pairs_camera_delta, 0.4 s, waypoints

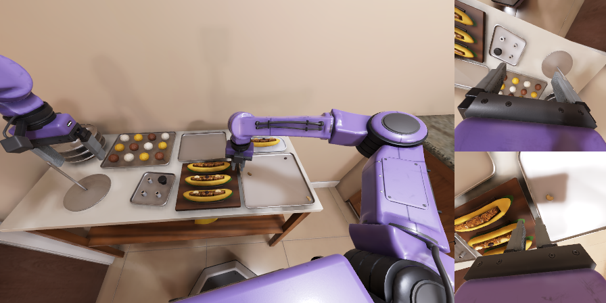R 42 60 616, -1 67 74, 99 11 -9, 23. L -407 16 422, 0 67 75, -98 16 -15, 94. Base. Camera 591, 0 -67 -74

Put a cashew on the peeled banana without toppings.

R: position x=+49 y=+6 z=+31 rotation rx=+0.5 ry=-29.8 rz=-33.6 | L: position x=+0 y=+0 z=+0 | base forward=+0 left=+0 turn_left=+0.0
